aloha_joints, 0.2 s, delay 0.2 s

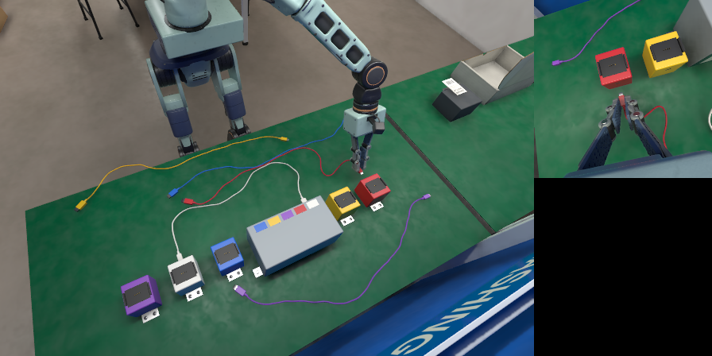R joints -9 66 37 75 109 -44 75, 659 301 63, 39 -1 -92, -2 -100 0, 11. Torso joints 410. Base. Camera 941 -195 764, -44 26 -86, 44 90 5
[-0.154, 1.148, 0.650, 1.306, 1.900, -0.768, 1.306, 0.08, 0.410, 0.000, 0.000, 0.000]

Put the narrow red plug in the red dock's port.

[-0.167, 1.169, 0.636, 1.257, 1.882, -0.764, 1.298, 0.00, 0.410, 0.000, 0.000, 0.000]
